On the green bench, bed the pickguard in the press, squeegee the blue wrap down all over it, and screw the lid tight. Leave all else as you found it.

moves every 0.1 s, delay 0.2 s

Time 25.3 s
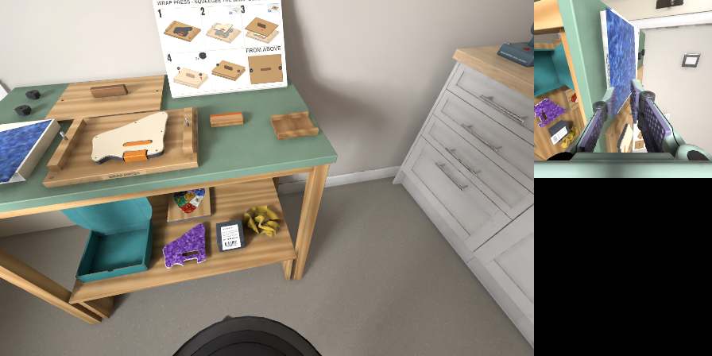C545 R332586325483537591493407537024e413601227 E489546

E511496
E537488
E571477
E602467
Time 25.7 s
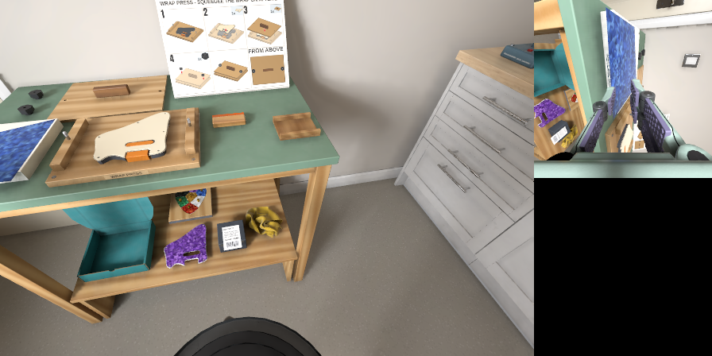C545 R334587328485537591494407537024e414601229 E490546

E622460
E625459
E610464
E581474
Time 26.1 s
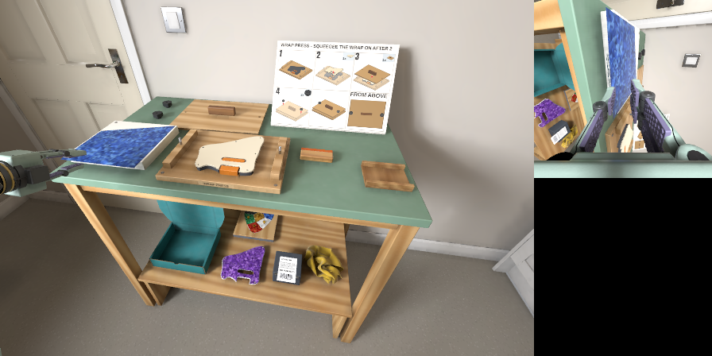C537 R388589387523537590510407536024e420603263 E514538

hold
hold
hold
hold
